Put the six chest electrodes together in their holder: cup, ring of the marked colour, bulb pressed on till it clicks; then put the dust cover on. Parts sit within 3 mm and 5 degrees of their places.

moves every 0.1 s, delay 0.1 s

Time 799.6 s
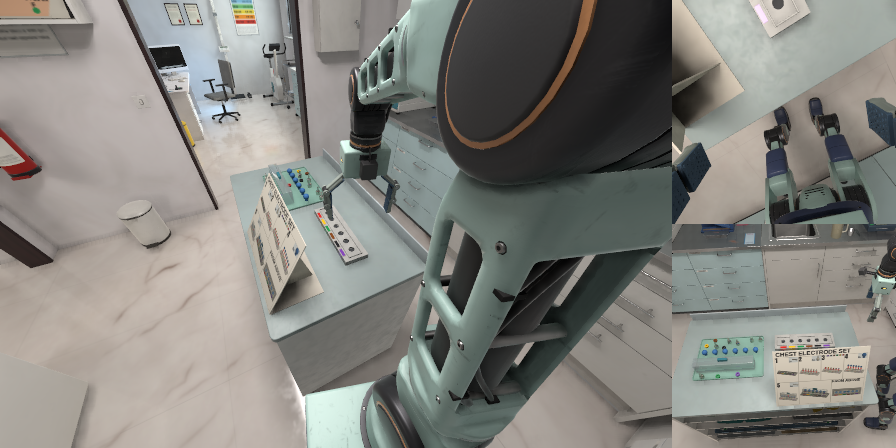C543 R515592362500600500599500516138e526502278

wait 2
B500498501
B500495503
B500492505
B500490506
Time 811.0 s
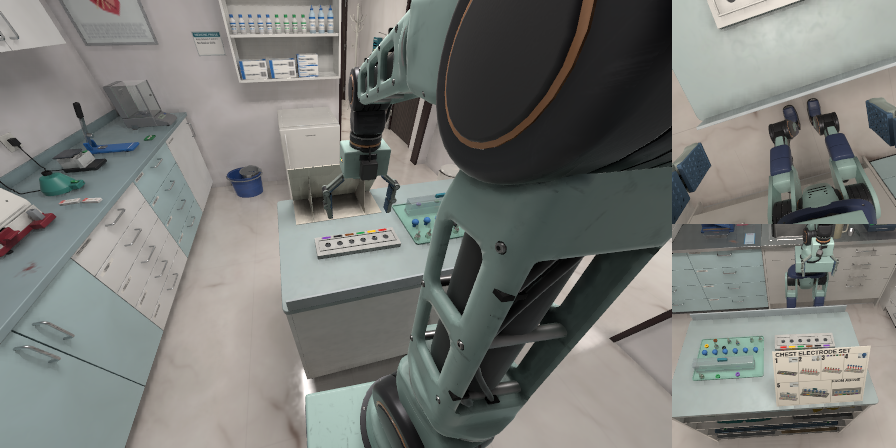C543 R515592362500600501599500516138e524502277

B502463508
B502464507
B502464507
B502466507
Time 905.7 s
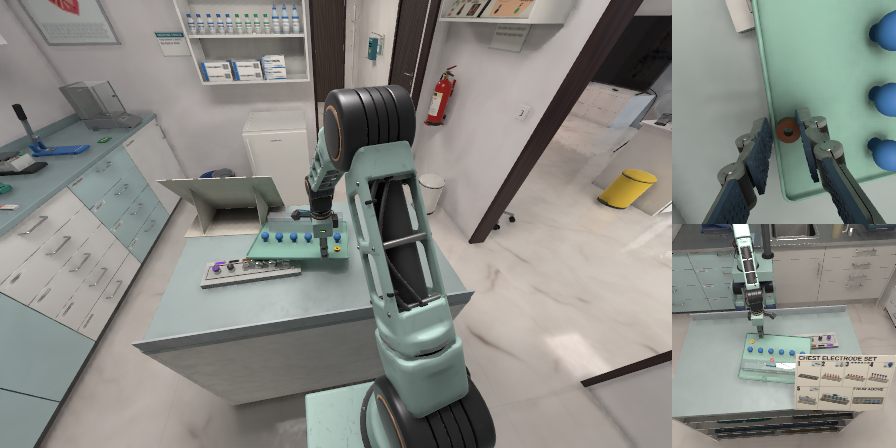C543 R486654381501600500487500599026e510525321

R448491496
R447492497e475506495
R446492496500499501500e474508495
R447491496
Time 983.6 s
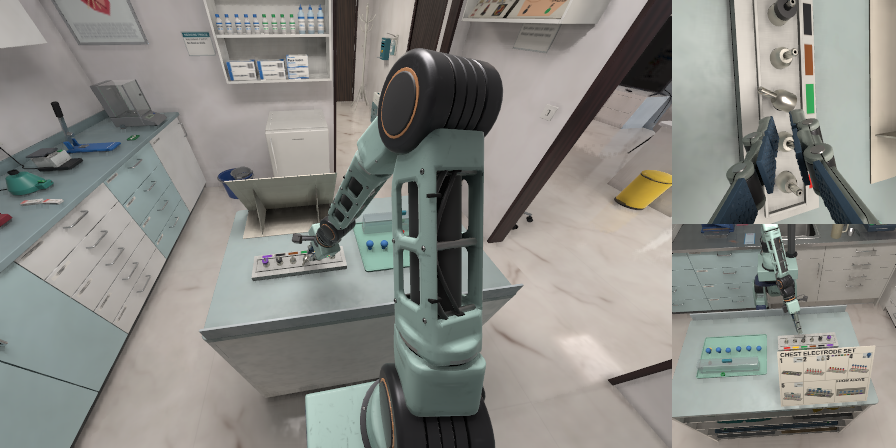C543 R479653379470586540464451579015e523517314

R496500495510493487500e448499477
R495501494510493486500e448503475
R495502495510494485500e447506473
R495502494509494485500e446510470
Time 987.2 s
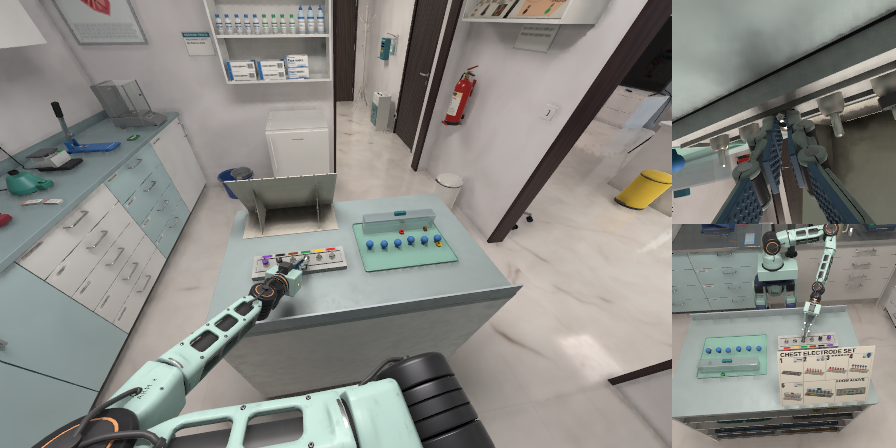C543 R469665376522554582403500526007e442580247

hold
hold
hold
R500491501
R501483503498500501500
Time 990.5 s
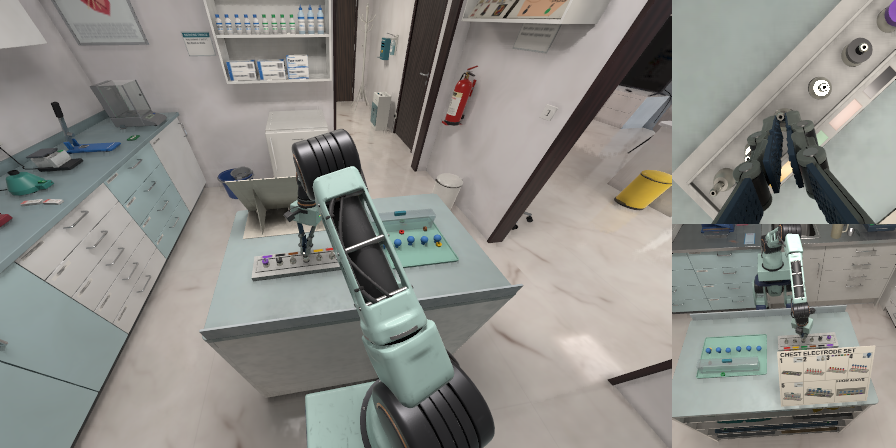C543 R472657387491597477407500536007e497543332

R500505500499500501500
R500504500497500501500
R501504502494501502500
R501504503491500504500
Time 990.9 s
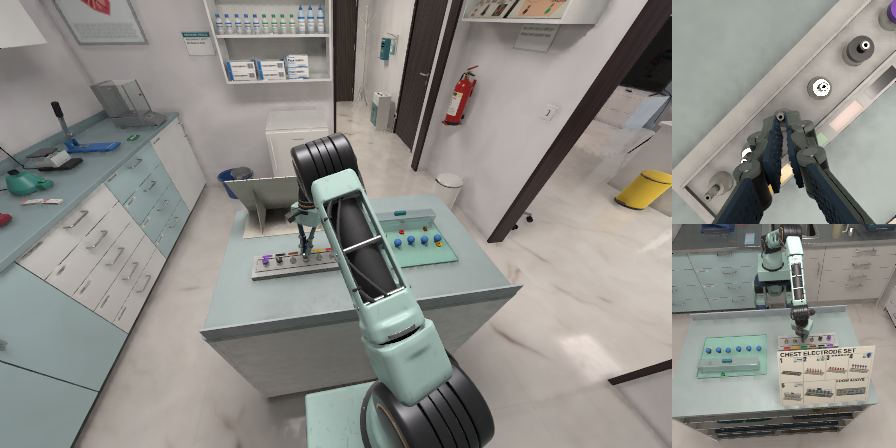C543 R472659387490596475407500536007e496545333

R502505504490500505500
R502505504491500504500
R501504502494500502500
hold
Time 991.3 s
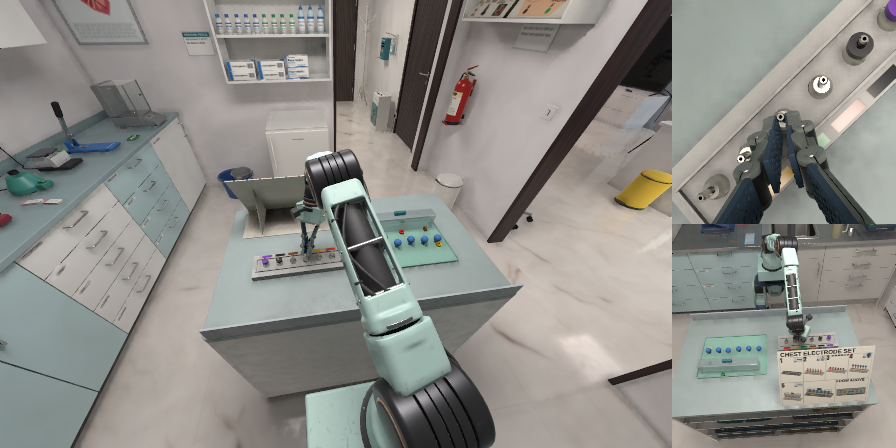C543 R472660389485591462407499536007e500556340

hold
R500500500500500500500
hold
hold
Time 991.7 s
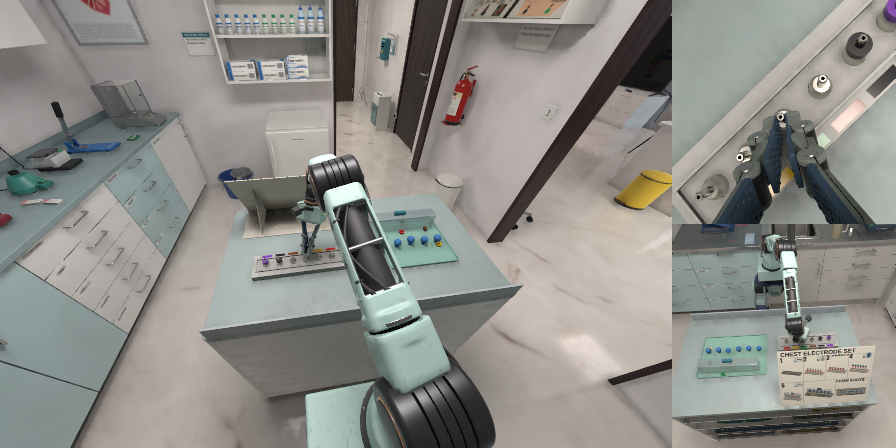C543 R472660389484590460407499536007e501558342

hold
R500500500500500500514
R500500500500500500513
hold
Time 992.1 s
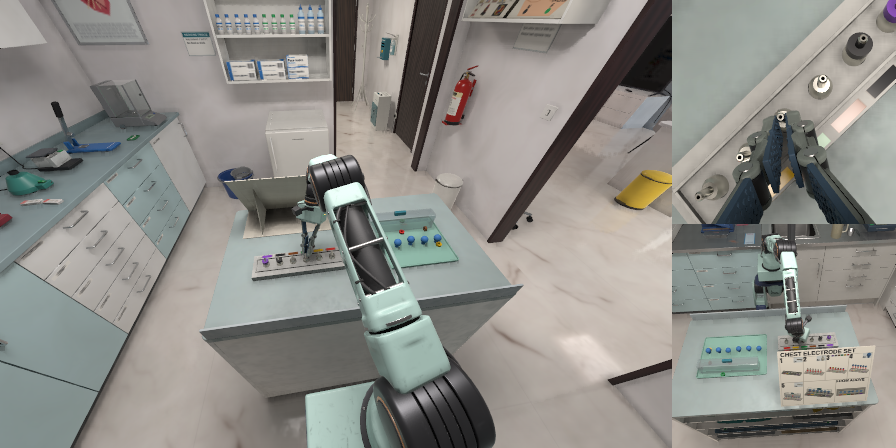C543 R472661389484590459407500536010e501558342

hold
R500499500
R500491500501500500500
R500481500
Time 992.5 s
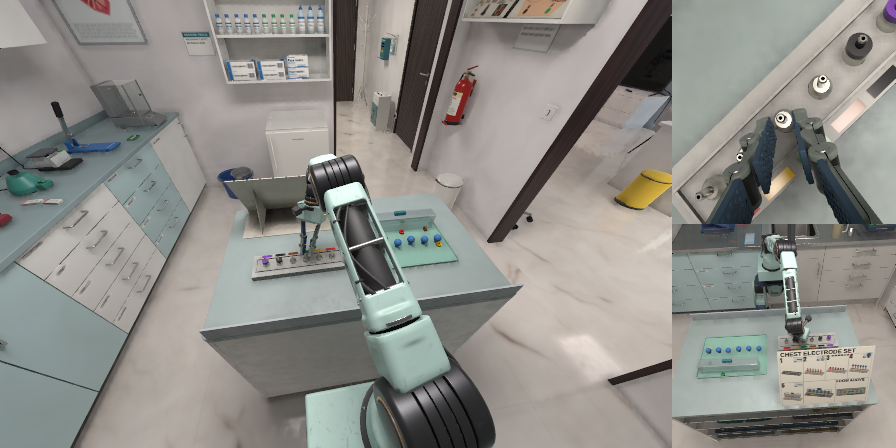C543 R472660389484590459407499536020e501558342

R506470504501503498500
R515464510502507496514
R524469515503511494500
R529480517503513492500
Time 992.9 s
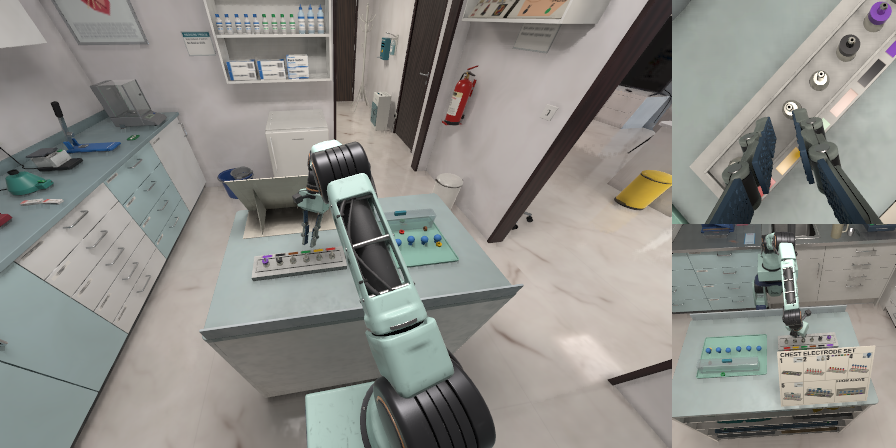C543 R477647392485592464409502542024e503550339

R532490520503515492500
R532495521504515492500
R533497520504515492500e504500501
R533497520505516493500e504499501
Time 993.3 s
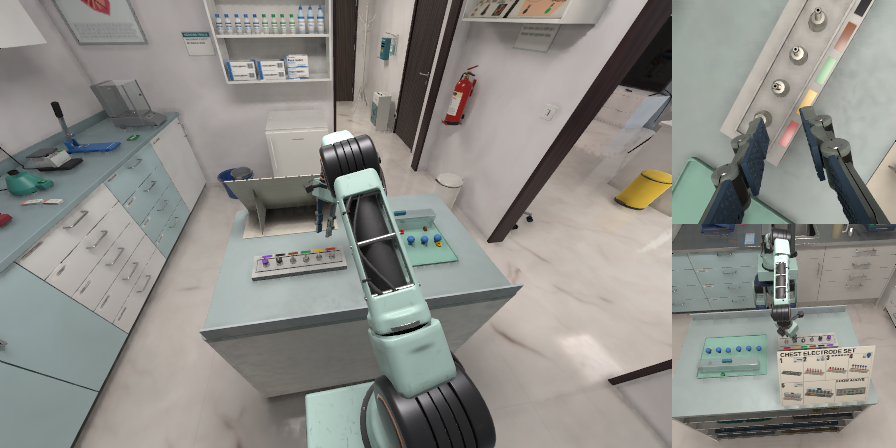C543 R490643401489595472422509561034e507547338

R533497521505516493500
R534496521505516493500
R533497521505516494500
R532497520505516495500
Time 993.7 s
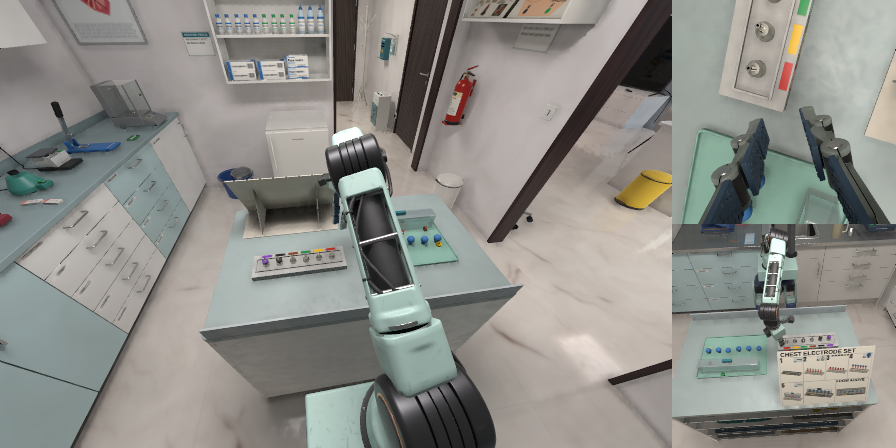C543 R505641410492598481440511579034e509548339

R533496521506516495500
R533496521506516495500
R533497520506516495500
R533498521506516496500
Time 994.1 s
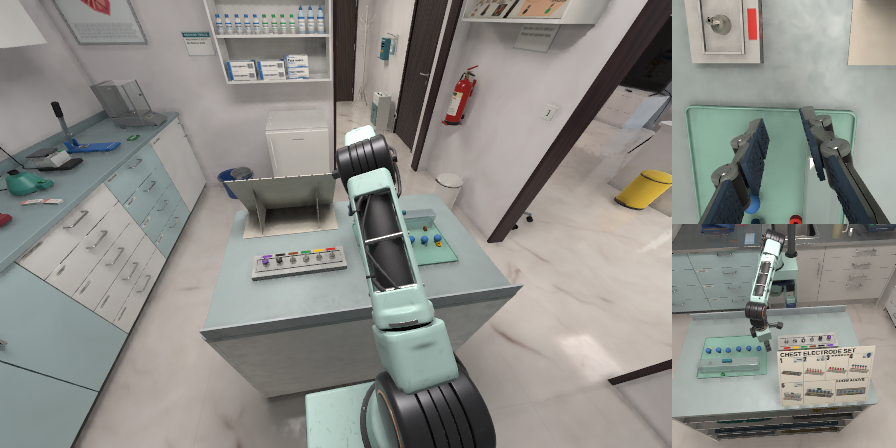C543 R519639419496599490462507592034e514549341

R534498522506515496500e509508506
R535498522506514497500e510510507
R530500519504510498500
R523503514503505499500
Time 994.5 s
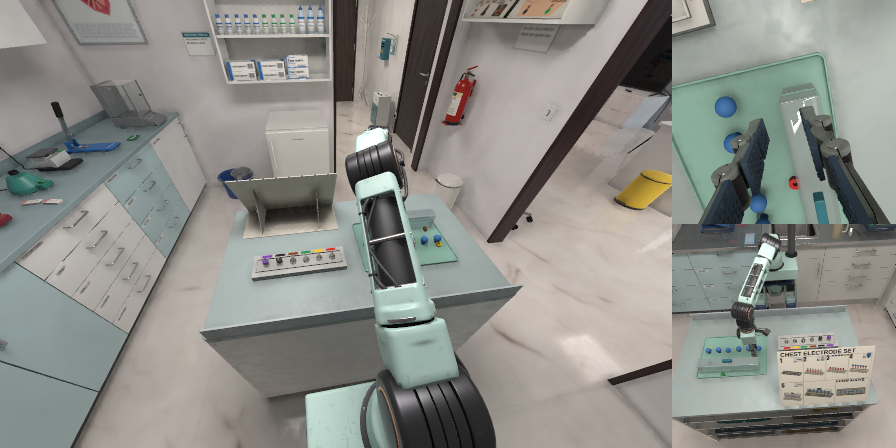C543 R534639428499600499484501599034e519552344

R512504507
R503501503
hold
hold
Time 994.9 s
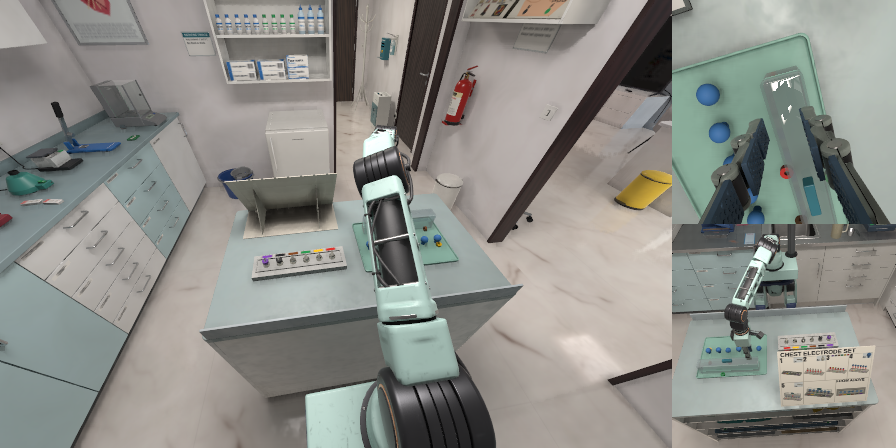C543 R538640431500600501486499599034e523556346

hold
B500497500
B500491500
B501484500
B501477499
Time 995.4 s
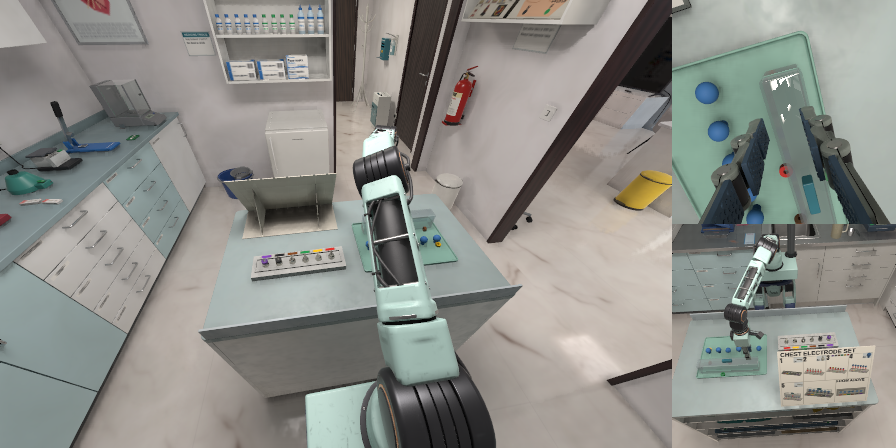C543 R539640431500600501486499599034e523556346

B501472499
B501468499
B501467499
B501467499
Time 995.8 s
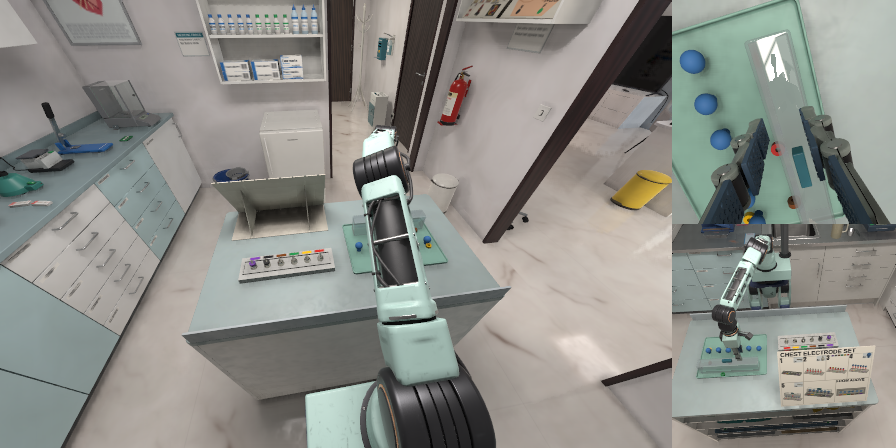C543 R538640431500600501486499599034e523556346

B501470499
B501475500
B501480500
B501487500
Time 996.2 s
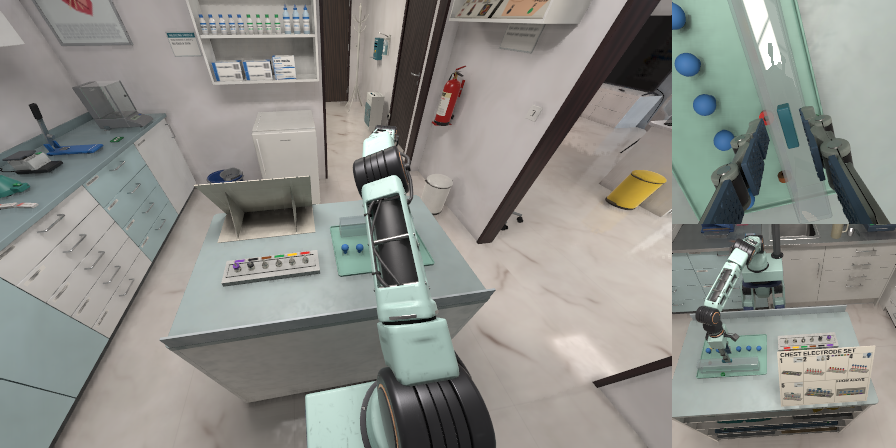C543 R538640431500600501486499599034e522556346

B500494500
hold
hold
hold
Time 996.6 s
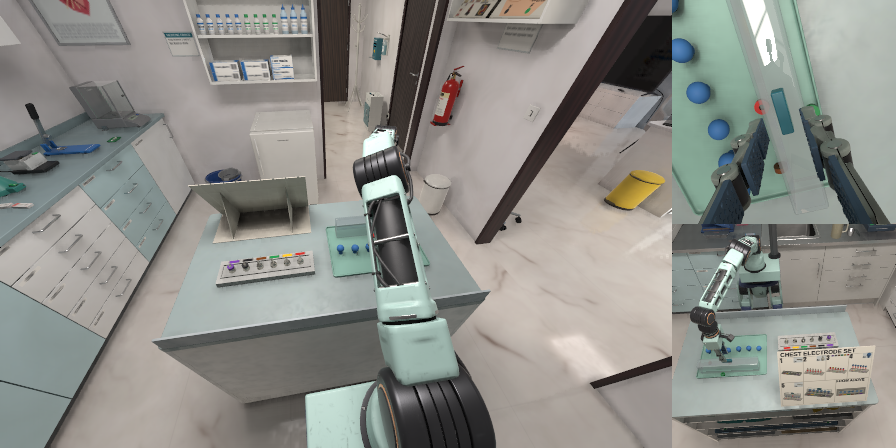C543 R538640431500600501486499599034e523556346

hold
hold
R500512500
R501524499500499500500
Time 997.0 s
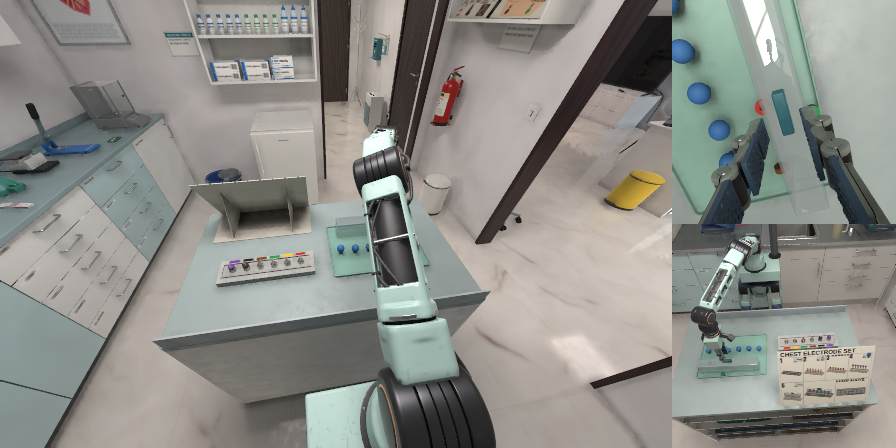C543 R538640431500600501486499599034e523556346

R501527500
R500520500
R499511500
hold
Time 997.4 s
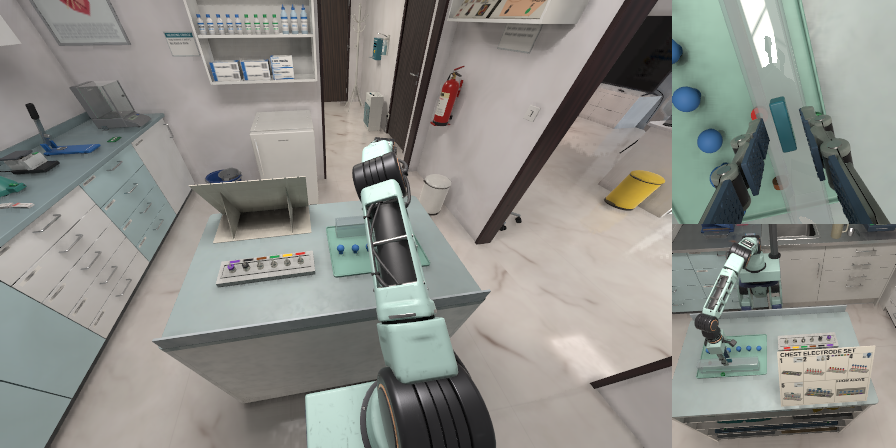C543 R539650431500600500485499599034e523559347

hold
R500500500500500500466
hold
hold
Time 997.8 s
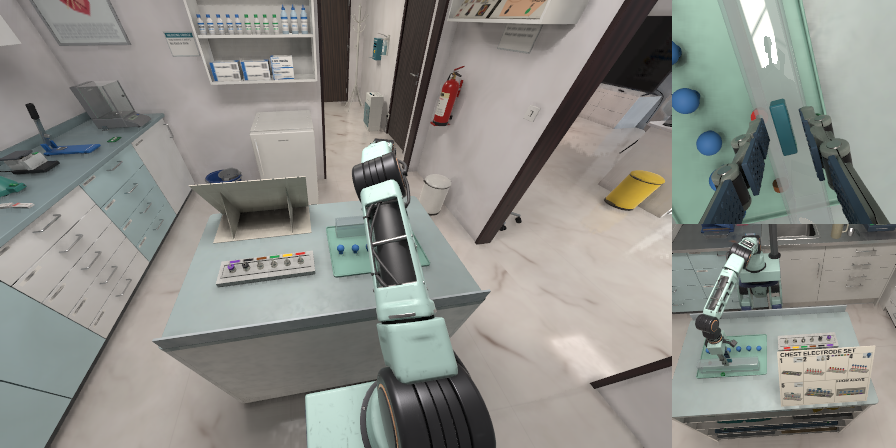C543 R538650431500600501485499599030e522560347

hold
hold
hold
hold
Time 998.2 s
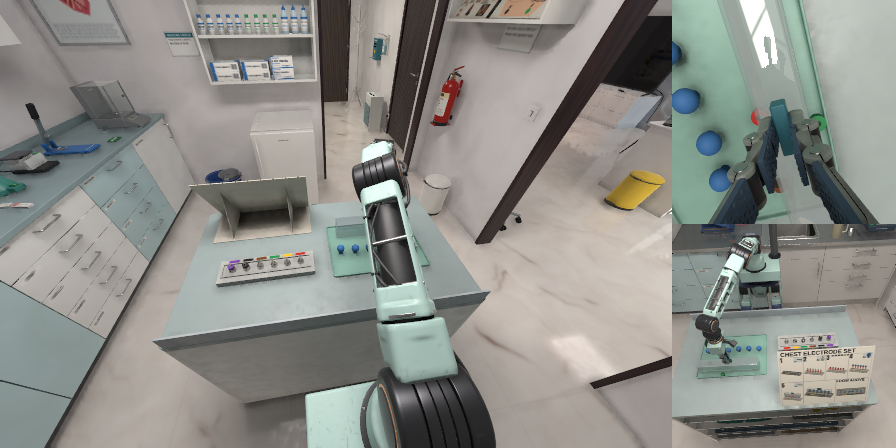C543 R538650431500600501485499599013e522560347

hold
R500487500
R499474499
R494462494
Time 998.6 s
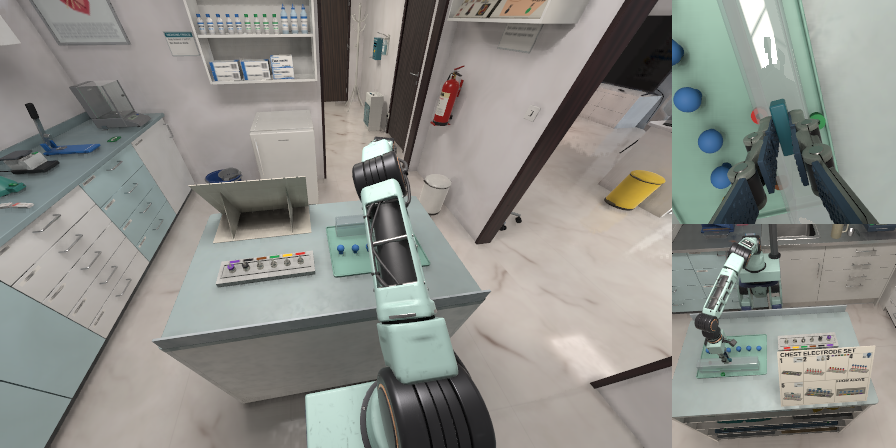C543 R538647431500600501485499599013e523559347

R486459486
R475464477
R466475470e472463473
R462486466
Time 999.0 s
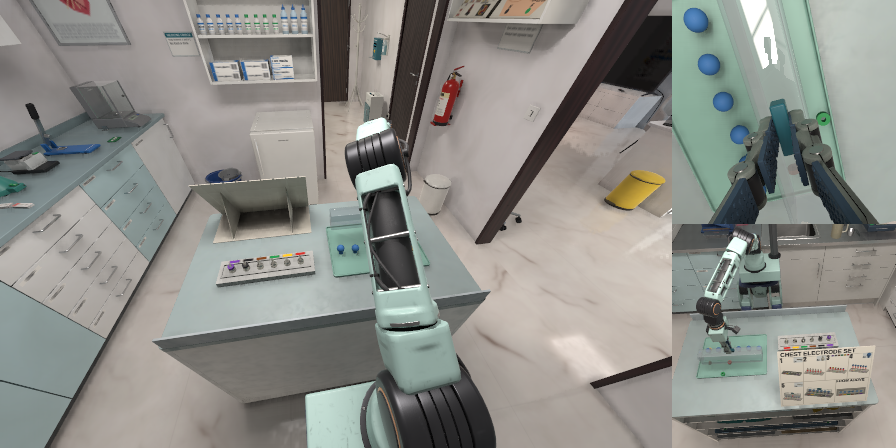C543 R531632424499600501485499599013e518546340

R461492465
R461497464
R461500464
R461501464
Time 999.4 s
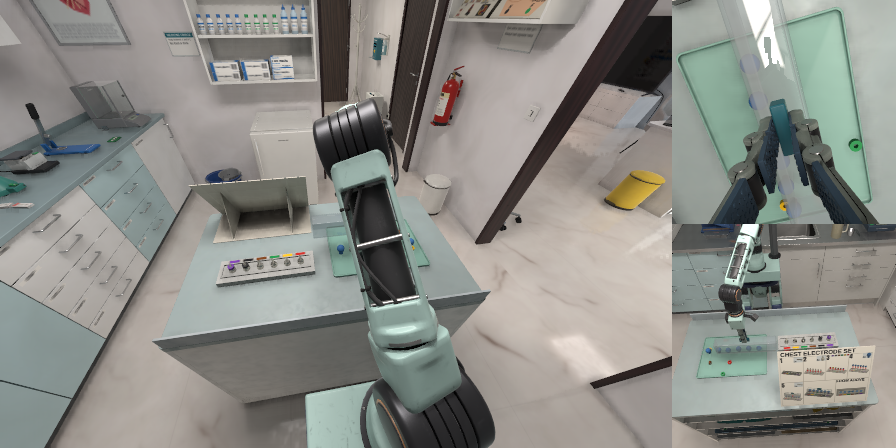C543 R514630408500600501485499599013e507532327

R461502465499499500500e481484473
R461503465
R461504465
R461504465
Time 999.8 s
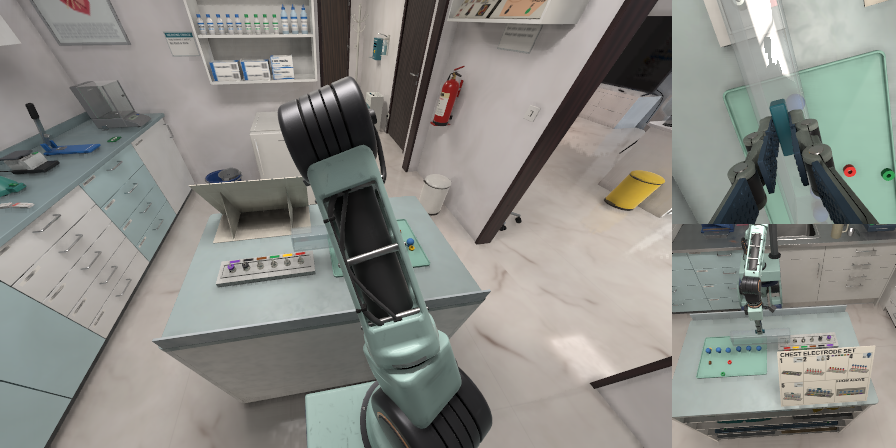C543 R497631393500600501484499599013e499524315

R460504465
R461503465
R460503465500499500500e488492476
R461503465e488494477
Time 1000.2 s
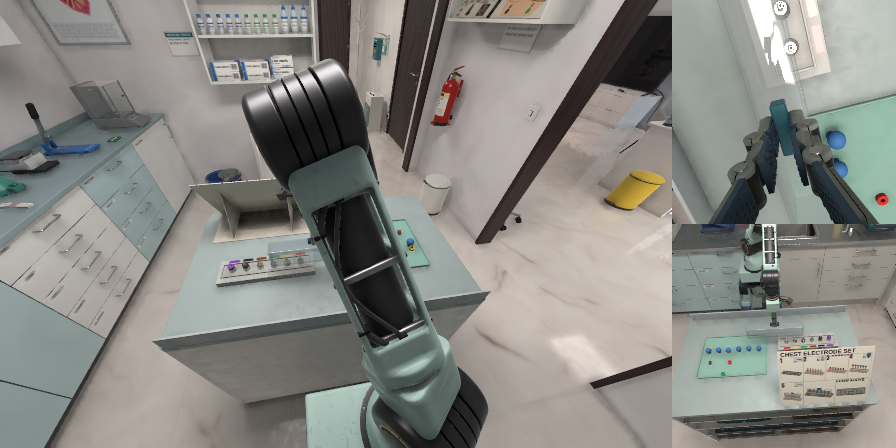C543 R480633377500600501484499599013e494519304

R461504465e489496479
R461504465e490497481
R461505465499499501500e490498482
R461507465
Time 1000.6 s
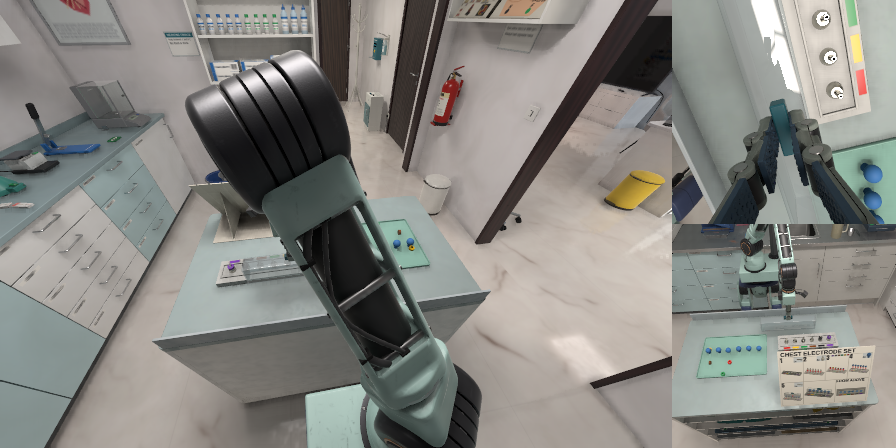C543 R463635362500600501484499599013e489517294

R463510466
R466517469
R470524473
R481525484
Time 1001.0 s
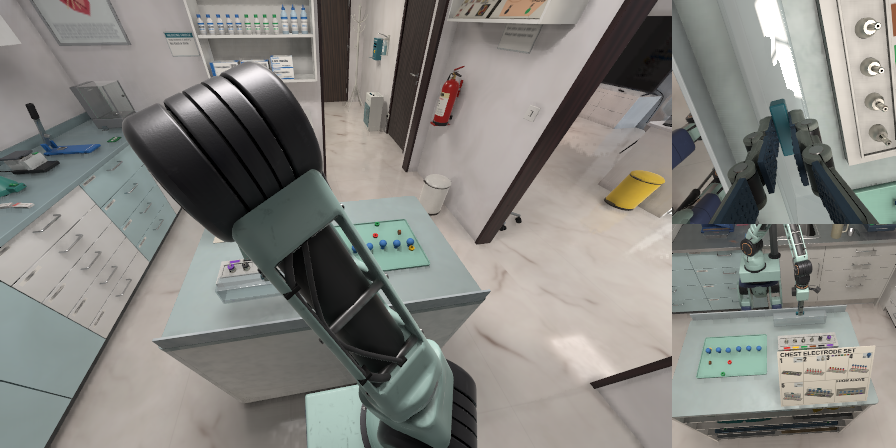C543 R447642348500600501483499599013e484518288

R493522494
R500515499
R501509500
R500504500
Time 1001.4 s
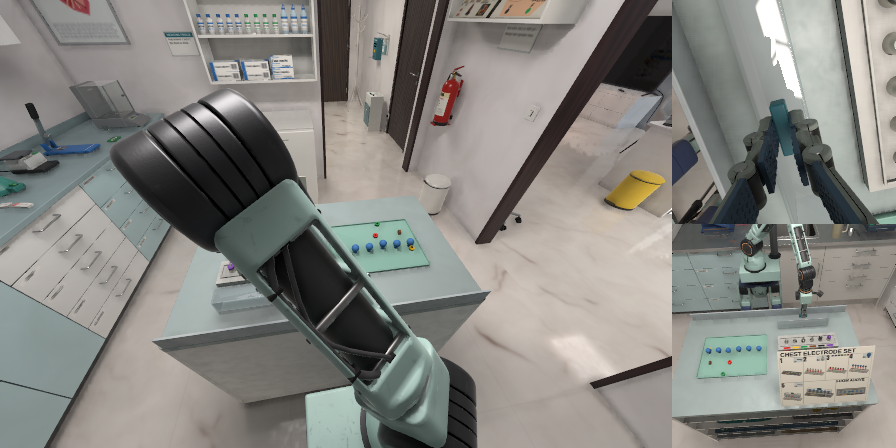C543 R444650345499600500483499599013e479522289

R500503500
hold
R500500500
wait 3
R500500500
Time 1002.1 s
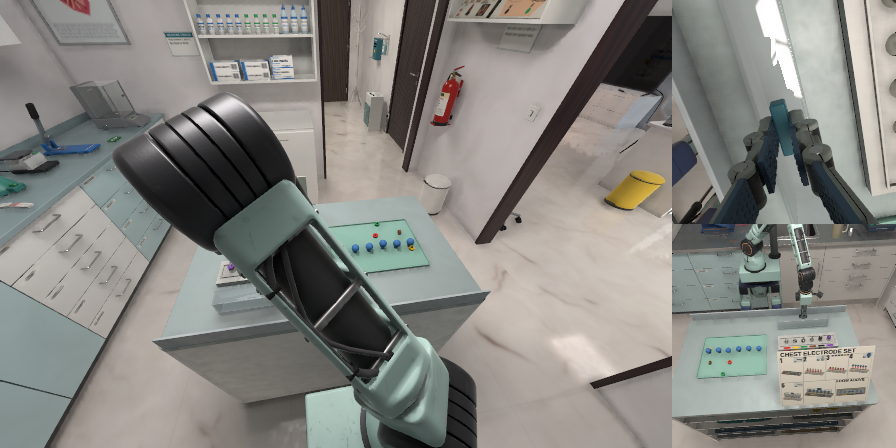C543 R444652345499600500483500599013e478522290

hold
R500499500
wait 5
R500499500500500500523
R500500500
hold
hold
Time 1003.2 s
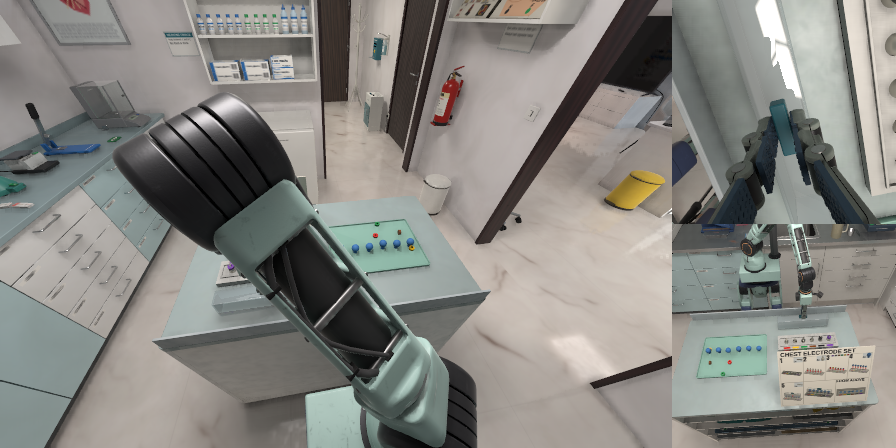C543 R444652345499600500483499599020e478522290

hold
R500494500
R501485500
R510483506
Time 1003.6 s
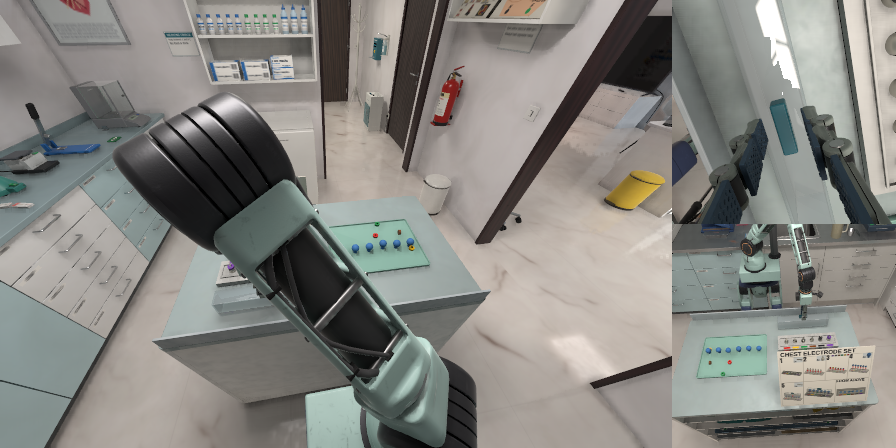C543 R444651345499600500483499599036e478522289

R523488514500500500464
R536496522
R543501526
R545503528
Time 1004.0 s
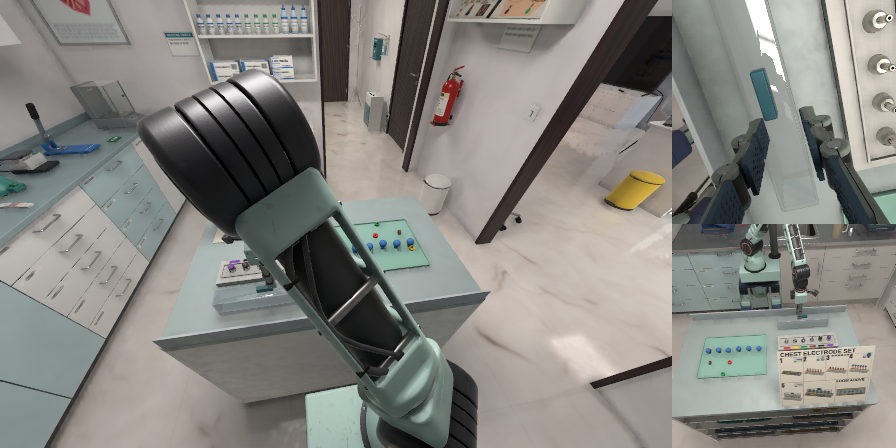C543 R453646350499600501483499599028e484519291

R546504529500501499500e511502518
R546504528e510503518
R546504528e512503520
R547504528e514504521
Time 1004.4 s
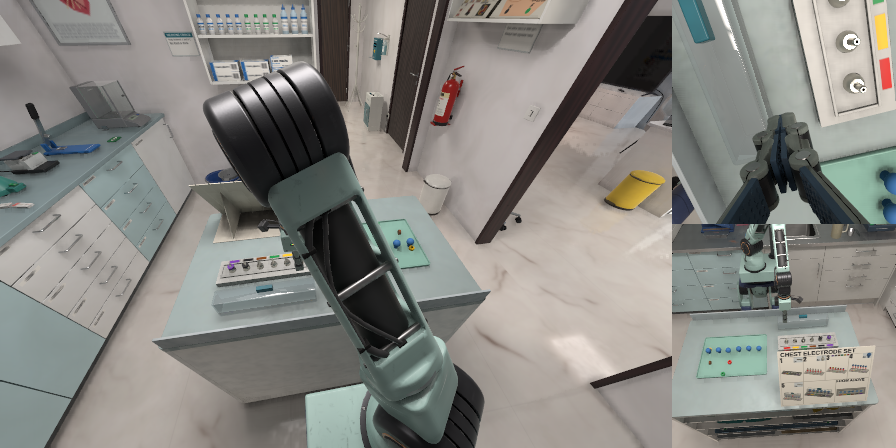C543 R473647363500600500484499599000e490519300

R547504528500501500500e515506522
R546504528e515507522
R545504529e515508523
R545504529e516509523
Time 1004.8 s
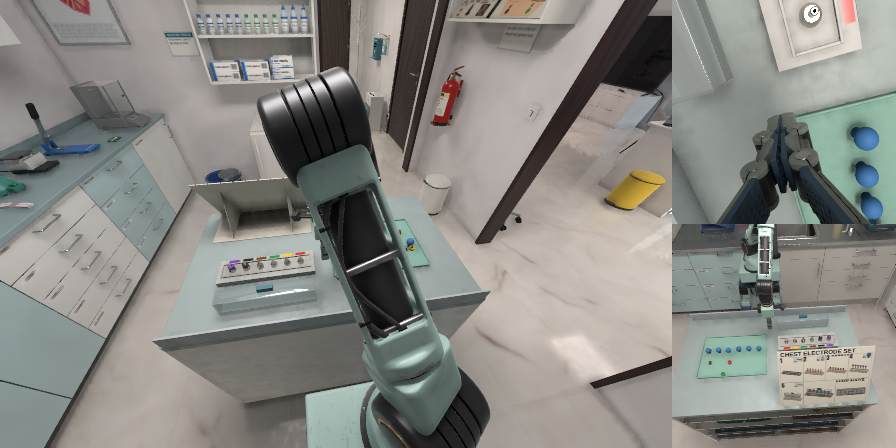C543 R493649375499600500484500599000e497521310

R546504528e517510523
R546504528501501500500e518511523
R546504529e519513523
R546504528
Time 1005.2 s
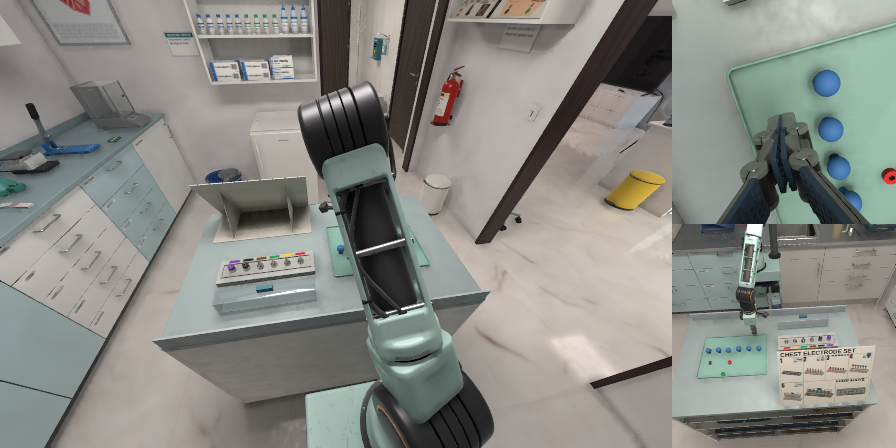C543 R513651388499600500485499599000e504526320

R546504528
R546504528
R545504528500501500500
R546504529
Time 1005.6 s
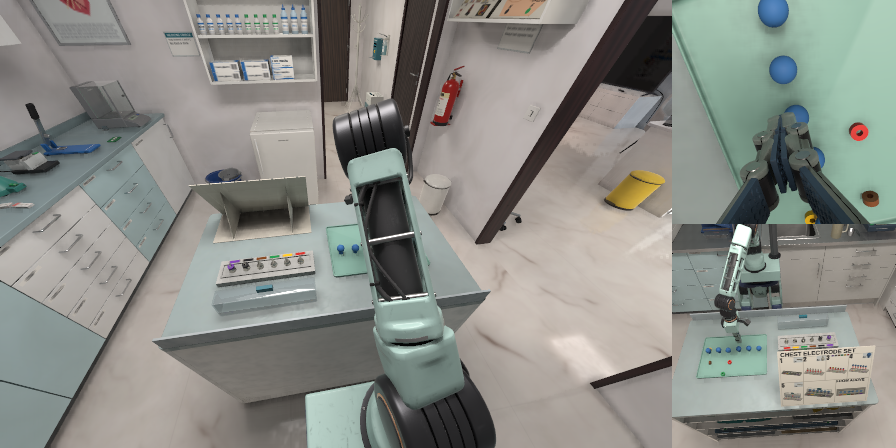C543 R533652401499600501485499599000e514533330

R546504529e523525521
R545505528
R545505528
R546505528
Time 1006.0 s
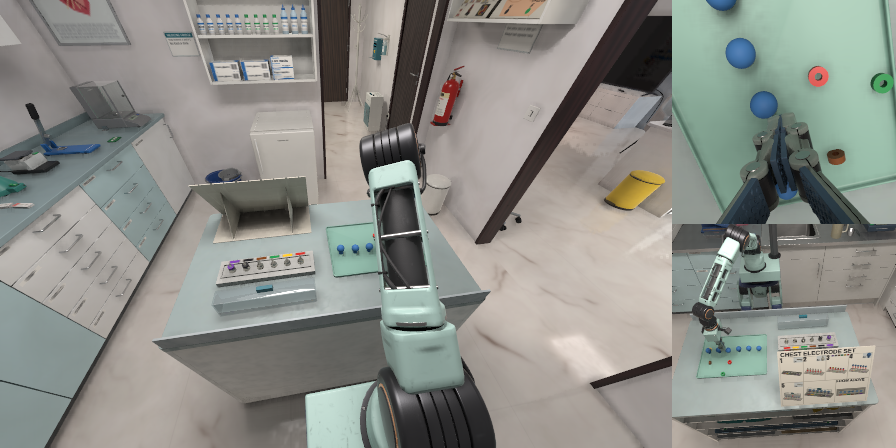C543 R553654413499600500486500599000e526545340

R546506528501501500500
R538507524
R527508518
R515506510
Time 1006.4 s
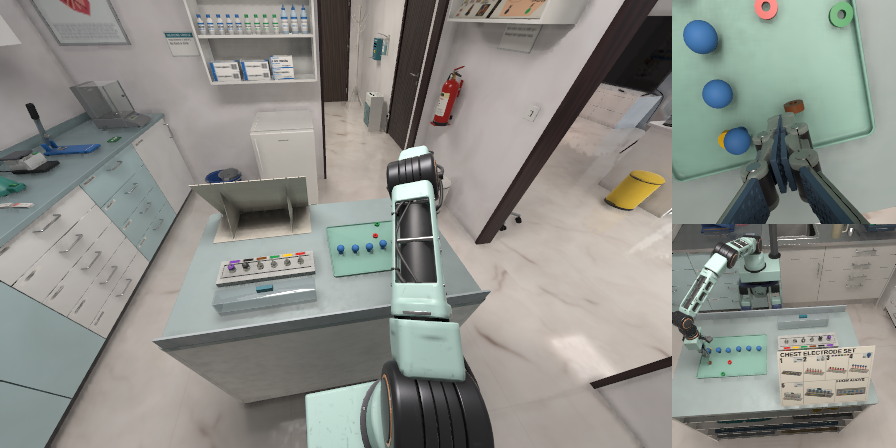C543 R571657425499600499487500599000e540561347

hold
R501500501
hold
hold
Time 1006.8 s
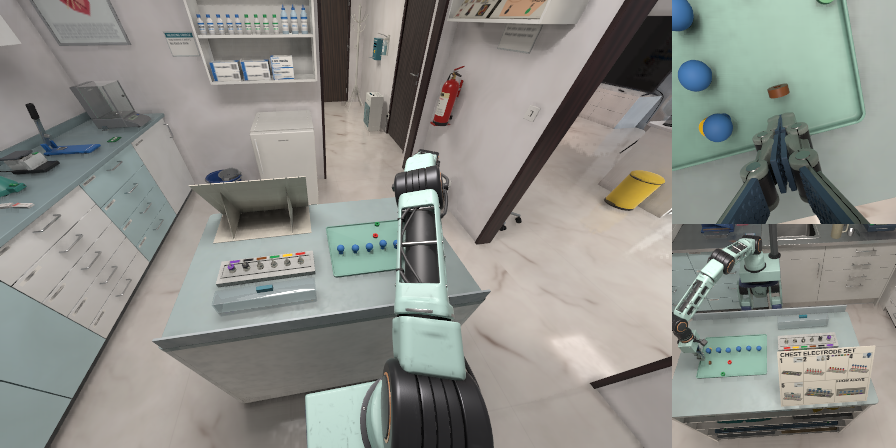C543 R575658427499600500487500599000e544566349

hold
R500512501
R500523501
R499523501
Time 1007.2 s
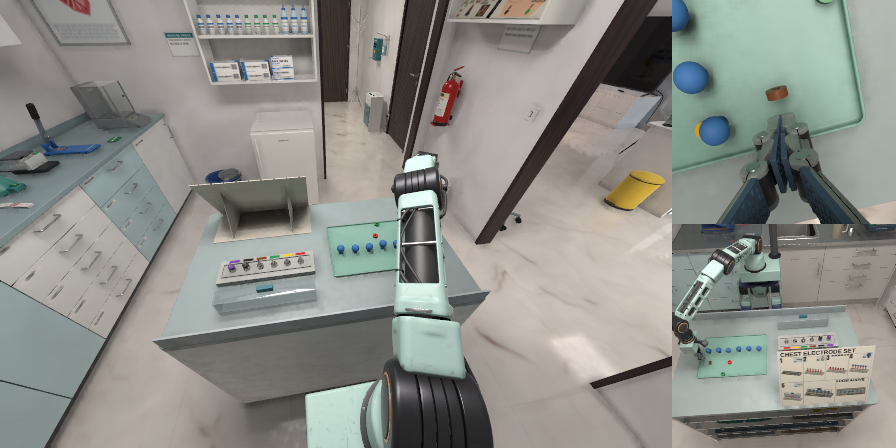C543 R575662428499600500487500599000e544567349

R497513501
R493506499
R491502499
R491499499
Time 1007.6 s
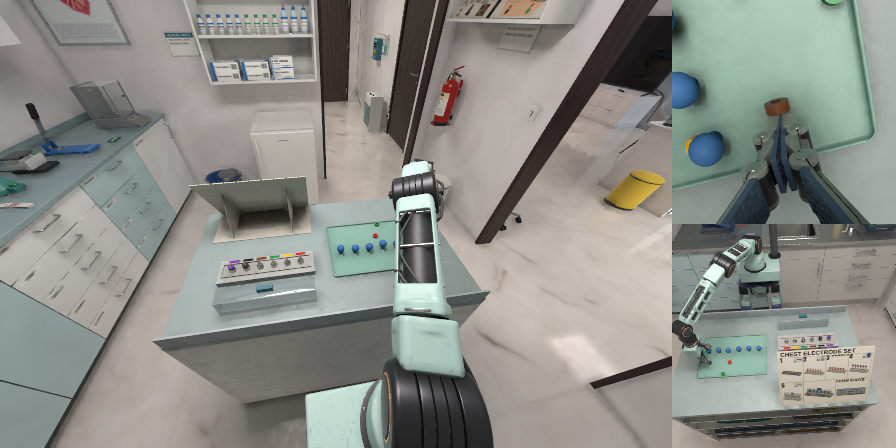C543 R573667428499600501487499599000e544570350

R492498498
R492491499
R491483499500500500537e489488498
R488481498
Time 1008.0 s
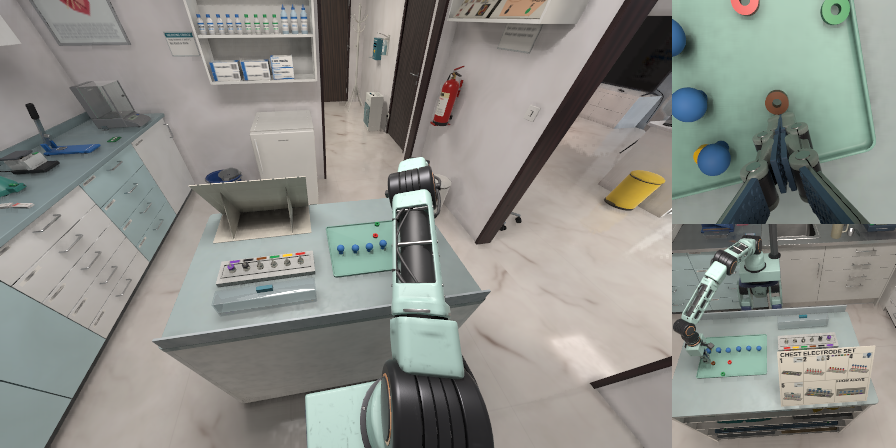C543 R569664427499600501487499599000e541567349

R486485498
R491491499
hold
hold
